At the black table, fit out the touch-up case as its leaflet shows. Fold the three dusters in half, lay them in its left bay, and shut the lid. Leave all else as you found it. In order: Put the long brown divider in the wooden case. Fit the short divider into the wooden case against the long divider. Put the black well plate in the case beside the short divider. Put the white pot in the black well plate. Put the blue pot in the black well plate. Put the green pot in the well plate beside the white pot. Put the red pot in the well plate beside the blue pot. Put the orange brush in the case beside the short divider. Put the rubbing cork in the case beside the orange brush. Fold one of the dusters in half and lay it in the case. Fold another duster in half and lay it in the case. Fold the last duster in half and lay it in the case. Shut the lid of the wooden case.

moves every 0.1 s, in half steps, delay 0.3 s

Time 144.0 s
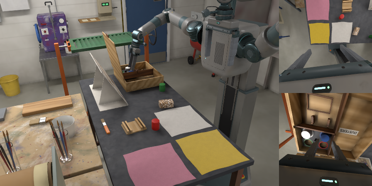C528 R473672680476597490542501409055e553584738 L583591490500600500453500588128e662518458

R524490451497456501500
R525494449497456501500
R527494450497456501500
R527494450497456501500
R527496448497454501503
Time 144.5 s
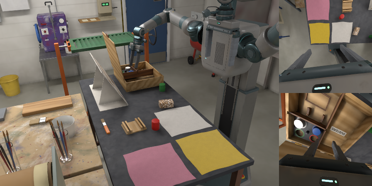C528 R478667669480596482567500426058e552584738 L583591490500600500453500588128e662518458

R527498448498456499500
R527498450498456499500
R528498452498456499500
R530498453497456501503
R532498453497456501500
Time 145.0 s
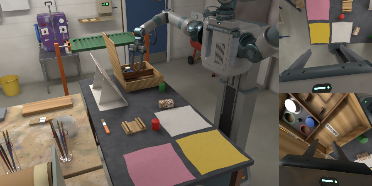C528 R483667658487596475587499451061e548586737 L583591490500600500453500588128e662518458

R531498455497456501500
R532498458497456501500
R534500460497456501500
R535500463497456501500
R537500464498456499500
